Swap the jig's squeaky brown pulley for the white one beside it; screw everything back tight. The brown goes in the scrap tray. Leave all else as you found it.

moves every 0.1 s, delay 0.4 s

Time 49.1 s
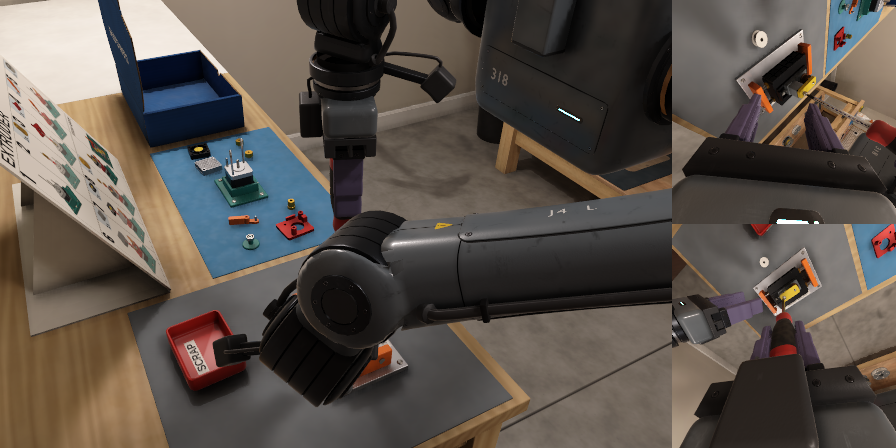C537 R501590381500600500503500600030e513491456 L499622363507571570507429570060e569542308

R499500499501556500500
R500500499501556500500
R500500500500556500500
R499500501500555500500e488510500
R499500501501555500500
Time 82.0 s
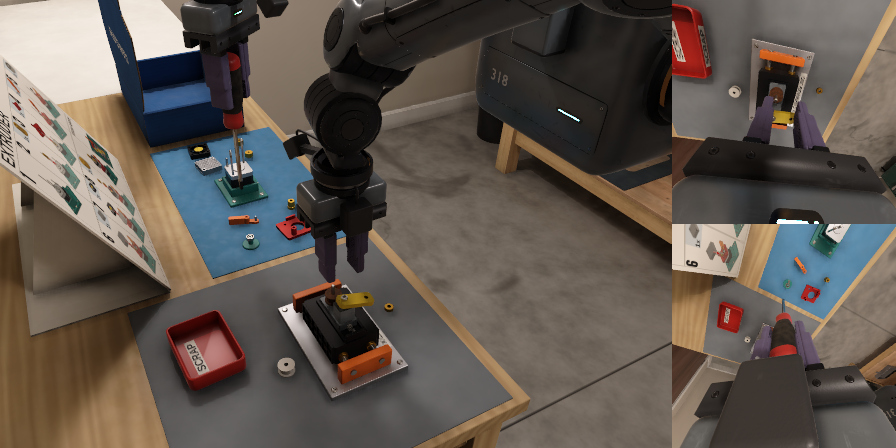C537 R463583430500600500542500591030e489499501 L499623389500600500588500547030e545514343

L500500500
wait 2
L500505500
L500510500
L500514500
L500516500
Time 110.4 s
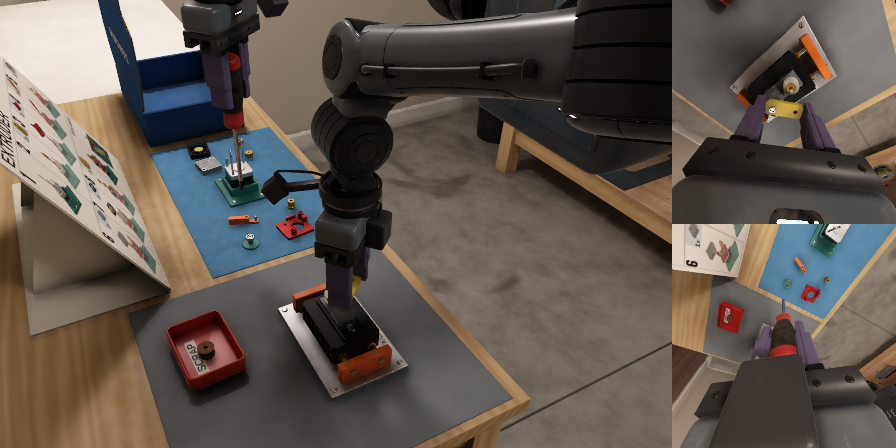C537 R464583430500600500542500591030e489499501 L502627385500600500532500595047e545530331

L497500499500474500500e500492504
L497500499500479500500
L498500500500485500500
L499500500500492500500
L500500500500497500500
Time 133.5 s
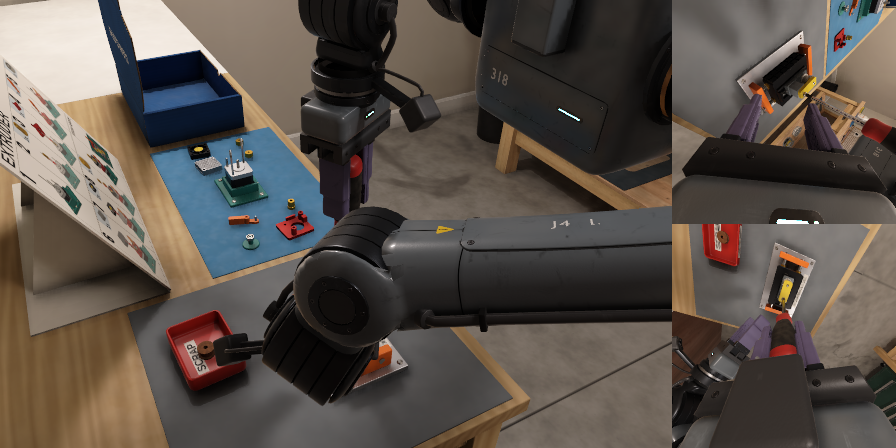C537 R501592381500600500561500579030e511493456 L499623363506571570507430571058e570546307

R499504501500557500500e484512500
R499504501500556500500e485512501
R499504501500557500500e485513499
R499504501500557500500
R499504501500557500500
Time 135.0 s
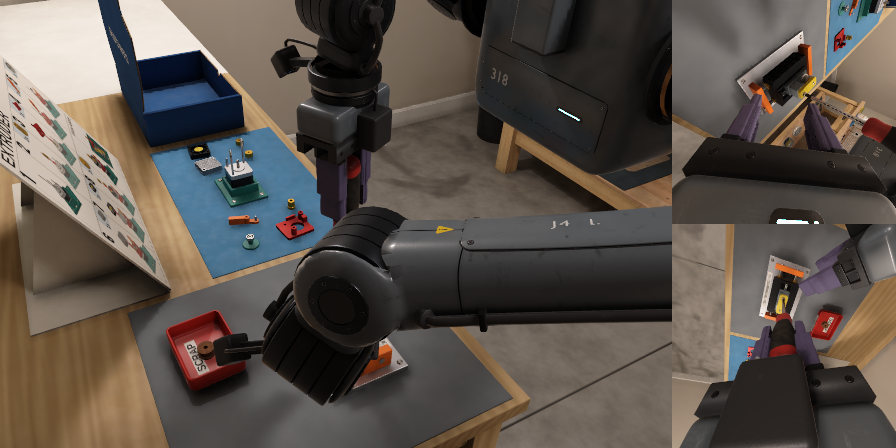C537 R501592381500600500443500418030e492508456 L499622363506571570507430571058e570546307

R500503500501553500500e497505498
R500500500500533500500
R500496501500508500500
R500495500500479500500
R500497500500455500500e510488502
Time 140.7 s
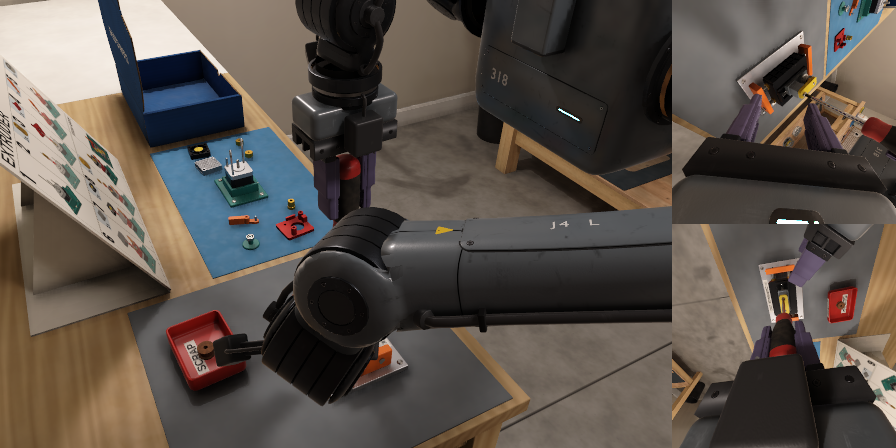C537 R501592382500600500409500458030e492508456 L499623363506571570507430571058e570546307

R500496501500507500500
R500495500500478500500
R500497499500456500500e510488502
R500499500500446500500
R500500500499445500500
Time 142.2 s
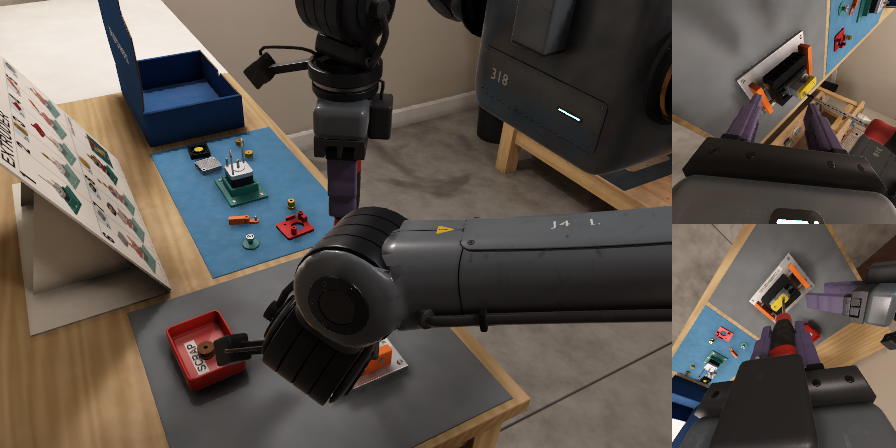C537 R501591382500600500499500400030e502498457 L499622363506571570507430571058e570546307

R500500500499444500500
R500500500499445500500e507496500
R500499500500445500500e501499500
R500499500500444500500e499501500
R500500500500444500500e499500500
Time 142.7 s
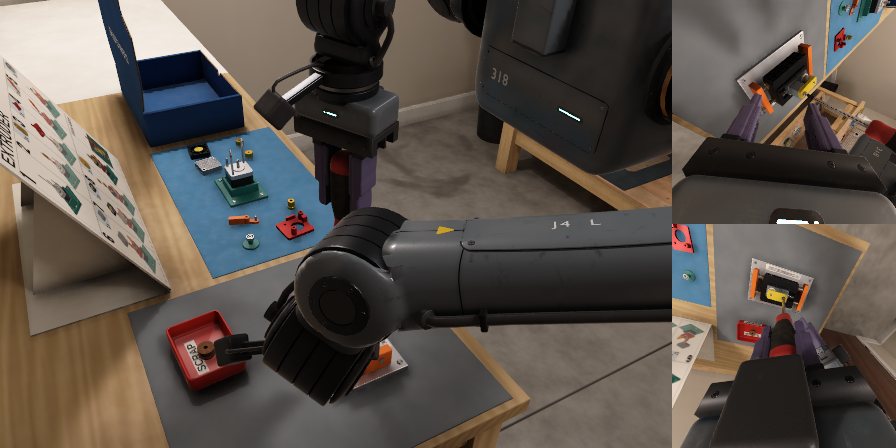C537 R501591381500600500587500451030e510493457 L499623363506571570507430571058e570546307

R501500501500445500500e500500500
R501500500499444500500e500500501
R500500500499448500500e501500501
R499499500500468500500
hold
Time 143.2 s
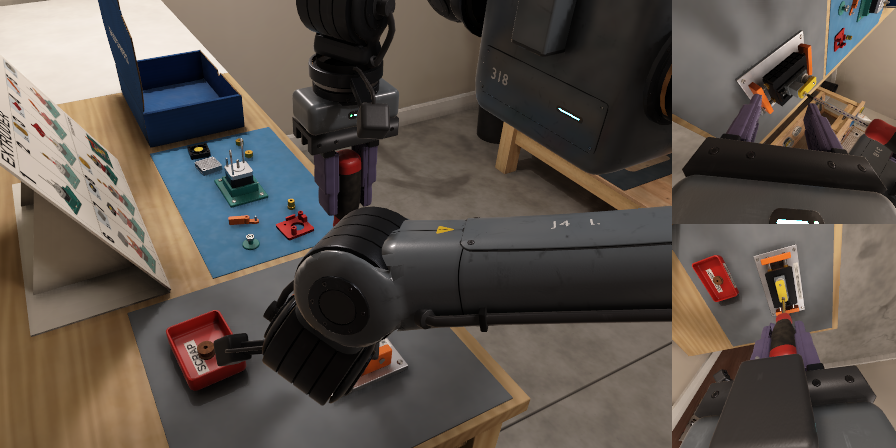C537 R501591382500600500590500544030e512492457 L499623363506571570507430571058e570546307

R500500500
R500500500500500500500
R500500500
R500501500
R500502500
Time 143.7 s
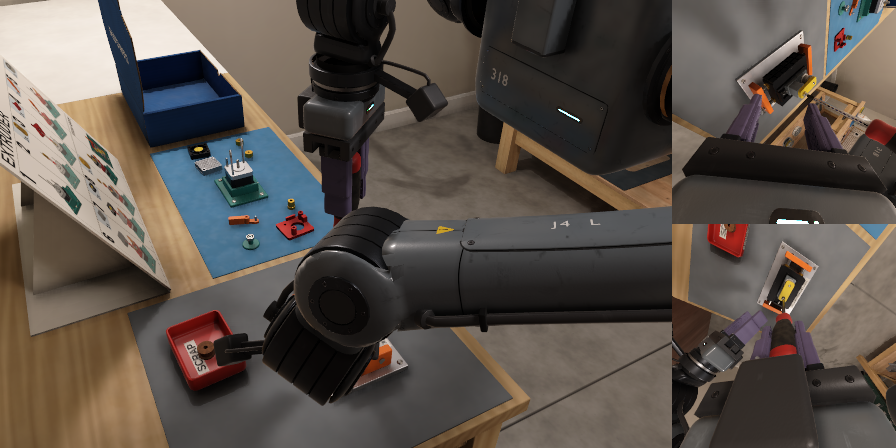C537 R501591382500600500539500592030e513491457 L499623363506571570507430571058e570546307

R500504500
R500505500500503500500
R500504500500523500500
R500504499500545500500
R500504500500555500500
R499504500500556500500
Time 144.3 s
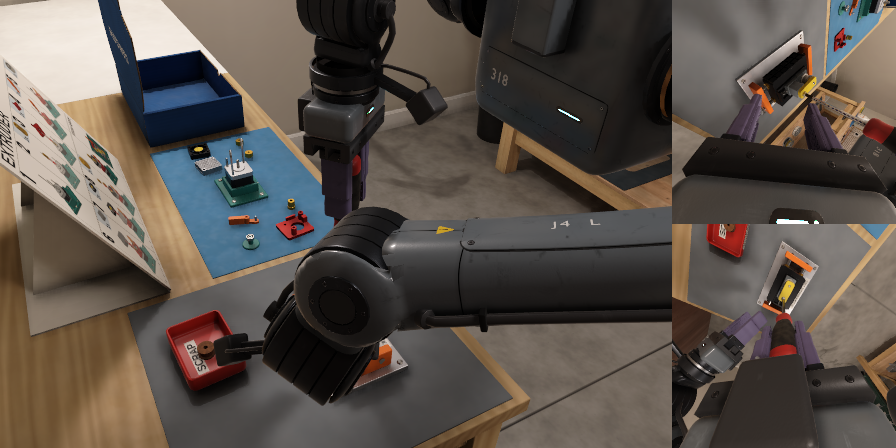C537 R501592382500600500539500592030e512492456 L499623363506571570507430571058e570546307

R499504500500556500500
R499504501500557500500
R499504501500557500500
R499504501500557500500
R499504501500557501500e486512499
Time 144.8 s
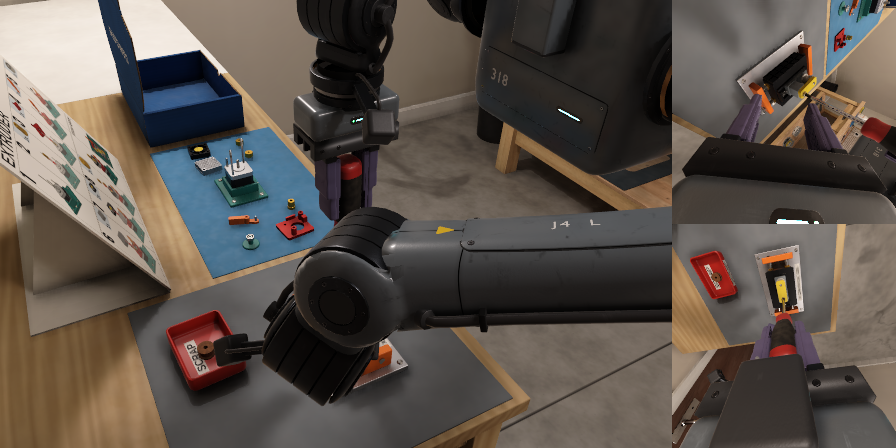C537 R501592381500600500592500539030e506496456 L499623363506571570507430571058e570546307

R500504501500556501500e488512498
R499504501501556500500e487513498
R499504501501557500500e487514498
R500504501501557500500e489513498
R500504501501557500500e495506499
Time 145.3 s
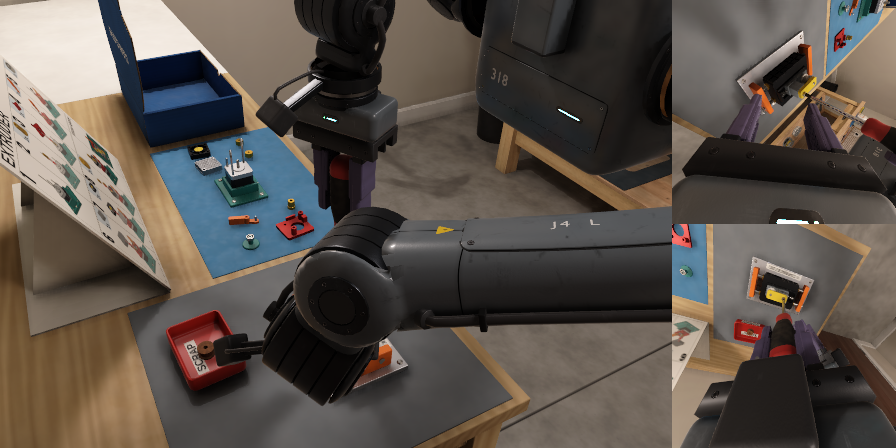C537 R501592381500600500578500437030e497503456 L499622363506571570507430571058e570546307

R500504501500557500500e498502500
R501504501500556500500e498502500
R501504501501556500500e498503499
R500504501501557500500e498503498
R500504501501557500500e500501499
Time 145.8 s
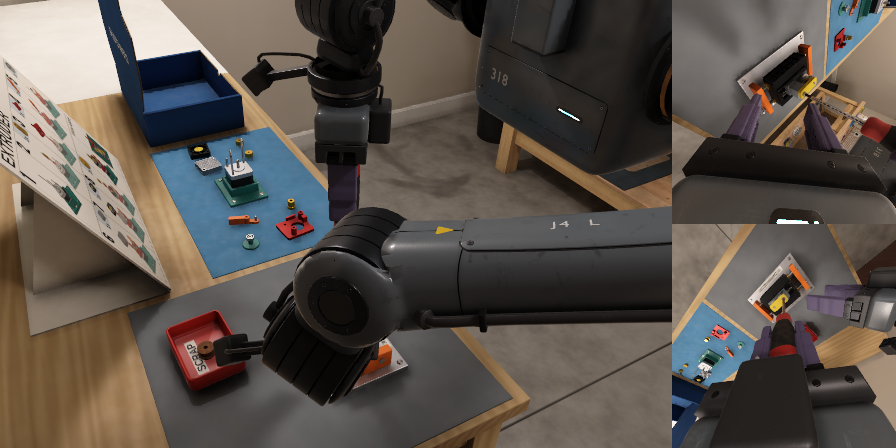C537 R501592381500600500482500402030e492508456 L499623363506571570507430571058e570546307

R500504500500556500500e499503499
R501504500500556500500e500501499
R500503500500553500500e498503499
R500500500500533500500
R500496500500508500500
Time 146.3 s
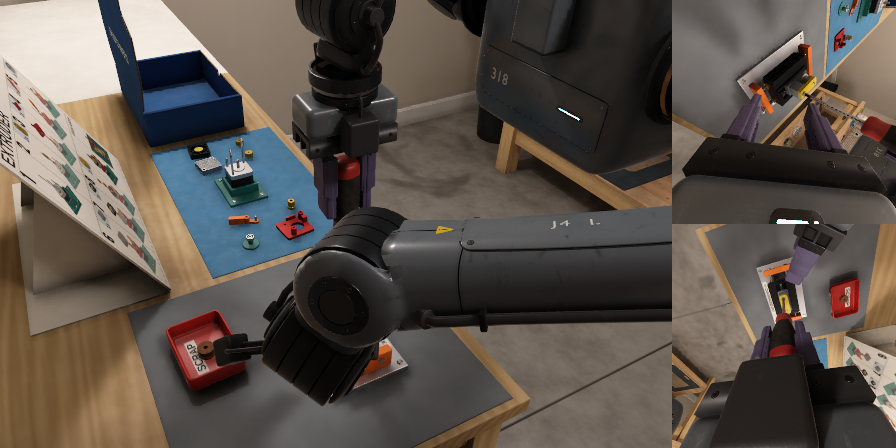C537 R501592382500600500405500468030e492508456 L499623363506571570507430571058e570546307

R500495500500478500500
R500497500500455500500e510487502
R500499500500446500500
R500500500499445500500
R500500501499445500500
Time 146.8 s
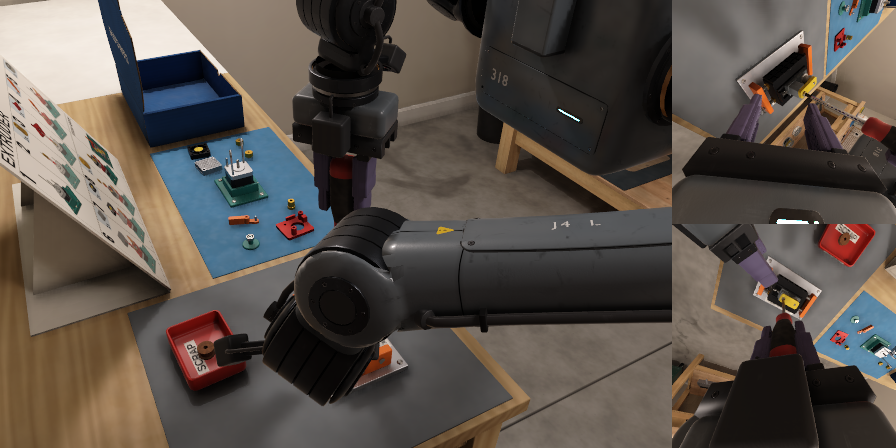C537 R501592382500600500407500537030e491509456 L499623363506571570507430571058e570546307

R499500501500445501500
R500499500500444501500
R500499499500444500500
R500500500499444500500e515488502
R500500500499444500500
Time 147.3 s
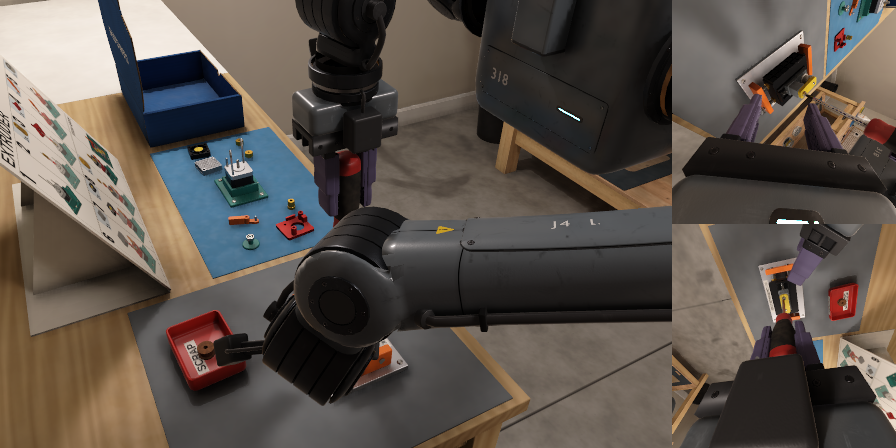C537 R501591382500600500417500444030e496502457 L499623363506571570507430571058e570546307

R500500500500445500500
R499499499500445500500
R500499499499444500500e517489499
R500499500499444500500
R500500500500445500500e510495499
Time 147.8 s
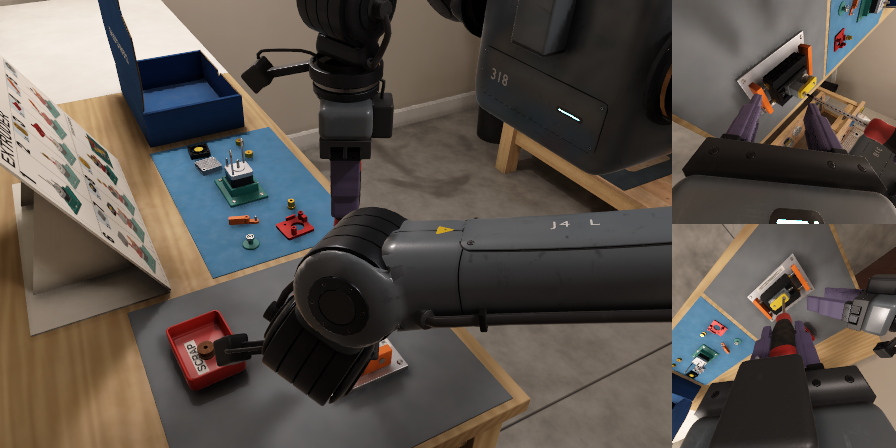C537 R501591382500600500510500401030e504496457 L499623363506571570507430571058e570546307

R500500500500445500500e502500499
R500500500499444500500e500500500
R500500500499444500500e500500500
R500500500500444500500e501500500
R501499499500444500500e501500499
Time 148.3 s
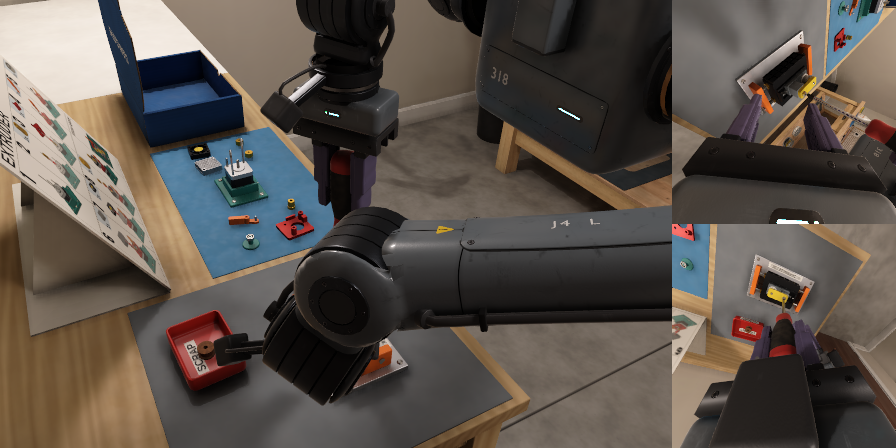C537 R501591382500600500592500461030e512492457 L499623363506571570507430571058e570546307

R501499500500444500500e500500500
R500500500500448500500e498501500
R500500500500468500500
hold
hold
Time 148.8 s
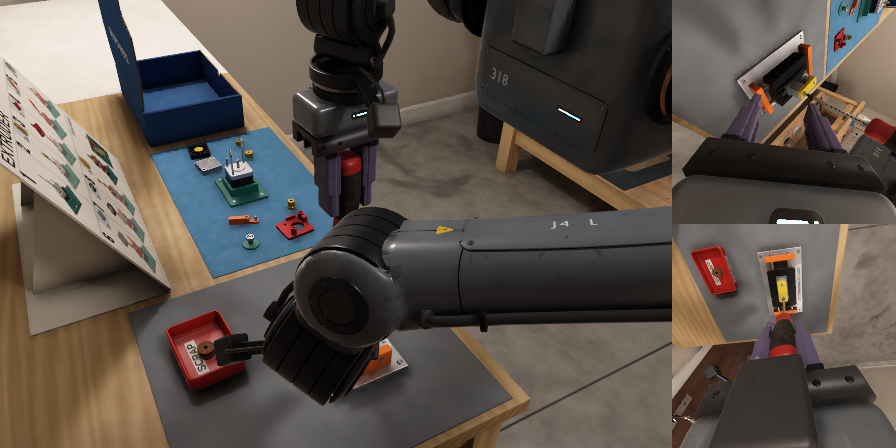C537 R501591381500600500578500562030e512492457 L499623363506571570507430571058e570546307

R500500500500500500500
hold
R500501500
R500503500
R500504500
R500505500500503500500
R500504500500523500500
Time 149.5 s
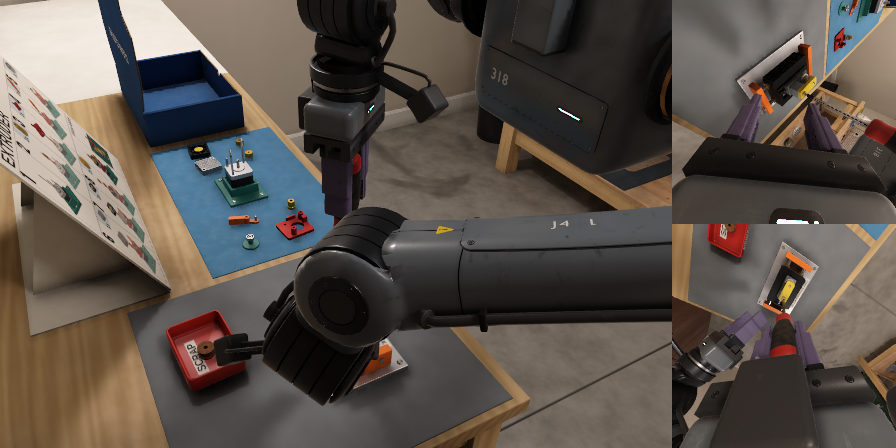C537 R501591381500600500539500592030e512492457 L499623363506571570507430571058e570546307

R500504500500544500500
R500504500500553500500
R500504500500555500500
R499505500500555500500
R499505500499555500500
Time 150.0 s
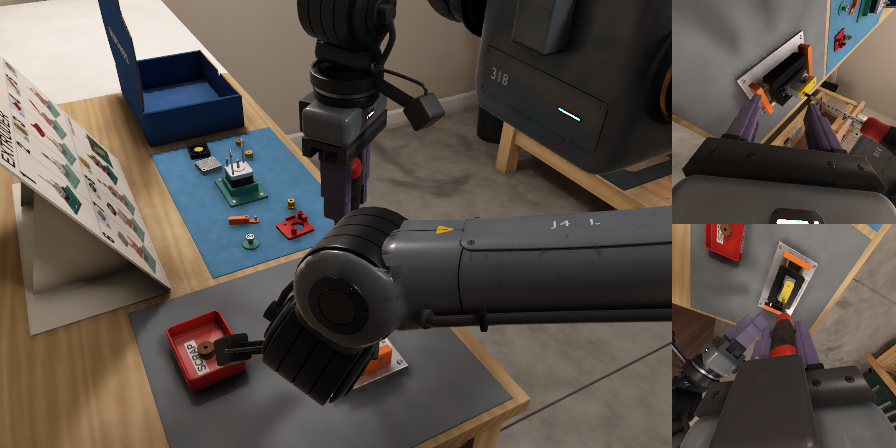C537 R501593381500600500552500585030e510493456 L499622363506571570507430571058e570546307

R499505501499555500500
R499505501500555500500e485513500
R499505500500556500500e486513499
R500505501500555500500e486514498
R499505501500555500500e486514499
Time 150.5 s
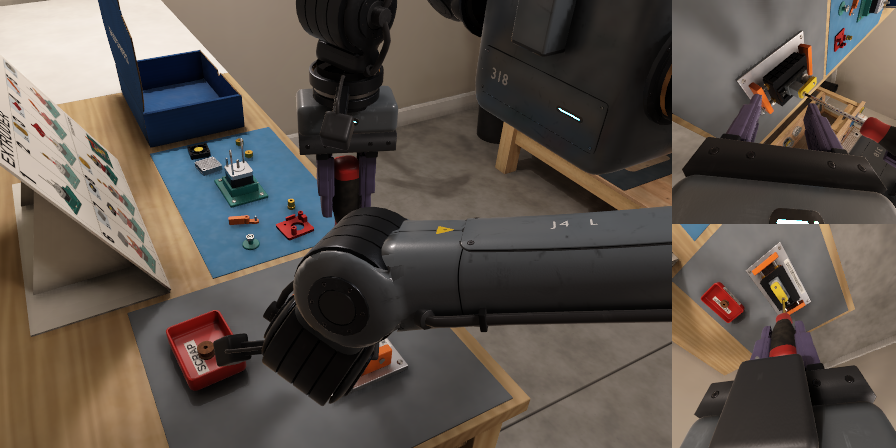C537 R501593381500600500600500500030e501499456 L499623363506571570507430571058e570546307

R499505501500554500500
R500505501500547500500
R500505501500539500500
R500505501500535500500e499502499
R500505501500535500500e501499500
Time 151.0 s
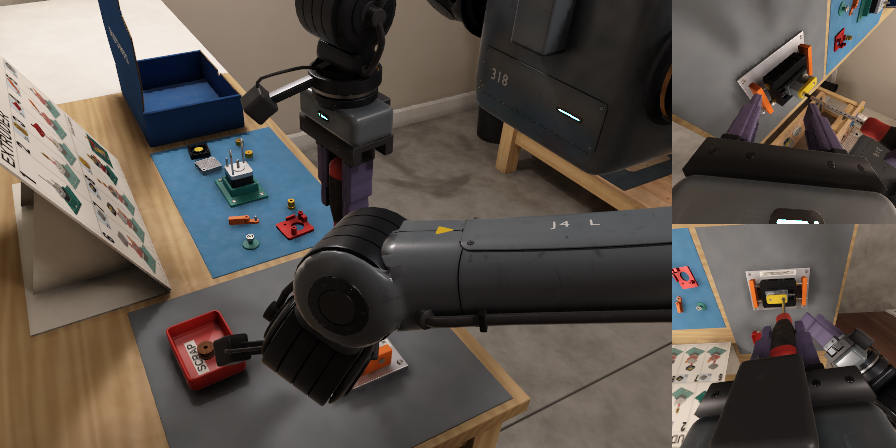C537 R501593381500600500550500413030e494505456 L499623363506571570507430571058e570546307

R500505501500535501500e498503499
R500505501501535500500e499501499
R499505501501535500500e499502499
R500505501500534501500e497504498
R500505501500535501500e500501499
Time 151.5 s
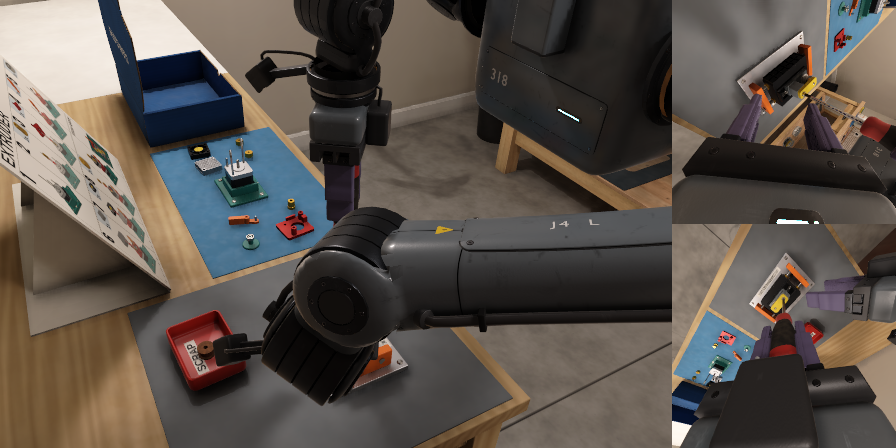C537 R501593382500600500476500403030e492508456 L499623363506571570507430571058e570546307

R500505501500535500500e500501499
R500505501501535500500e500501499
R500505501501533500500e501500499
R500505501500521501500e500500499
R500505501500508501500e499501499
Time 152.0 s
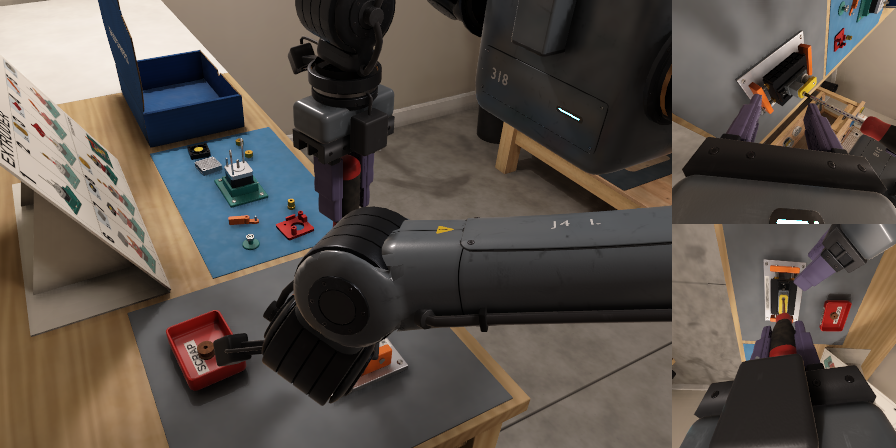C537 R501593382500600500426500432030e491508456 L499622363506571570507430571058e570546307

R500505501
hold
R500505501500504500500
R500505501501515500500
R500505501501527500500e499503498
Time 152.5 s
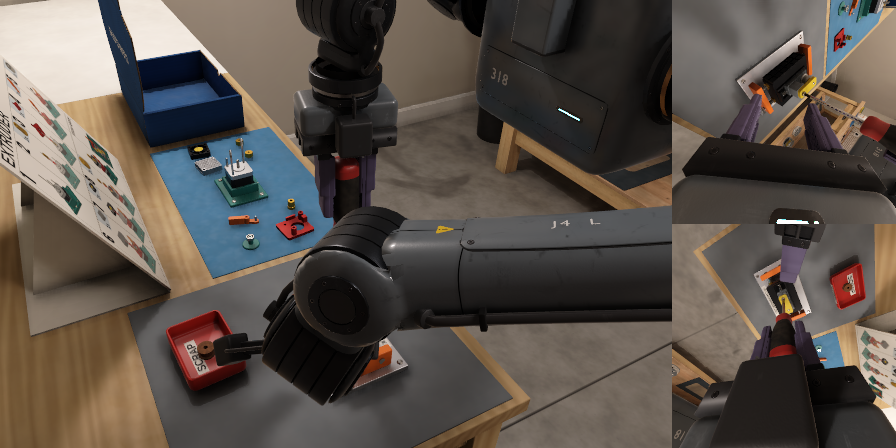C537 R501593382500600499403500476030e492507456 L499622363506571570507430571058e570546307

R501505501500532500500e500500500
R501505501500533500500e498503499
R501505501501534500500e494508498
R500505501501534500500e493510498
R500505501500534500500e494508499
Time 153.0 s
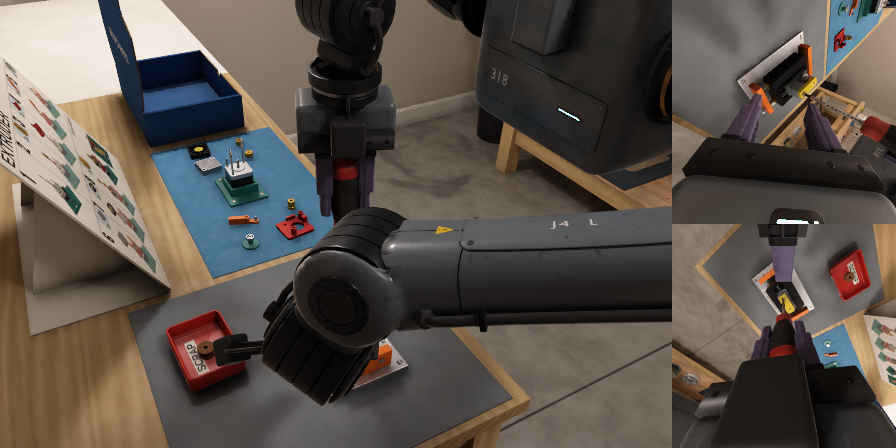C537 R501593382500600500400500496030e492508456 L499623363506571570507430571058e570546307

R500505501500532500500e499501500
R500505501500521500500e501498500
hold
hold
R500501501500499500500 L500495494497494495494
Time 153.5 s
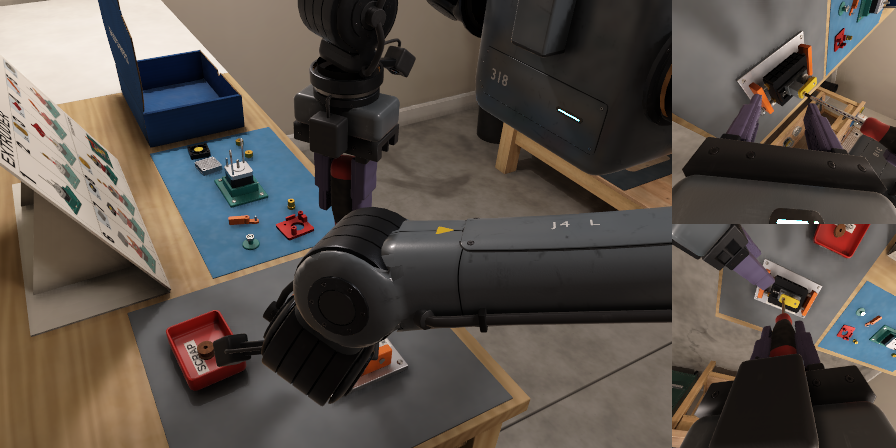C537 R501593382500600500415500553030e490510455 L499623363506571570507430571058e570546307

R500497501500495500500 L499490488493487490500
R500493501 L497485483491481487500
R500489500501498500500 L497482480490478484500
R501490497501496501500 L500479480490476481500
R502493494501492502500 L501476484492476480500
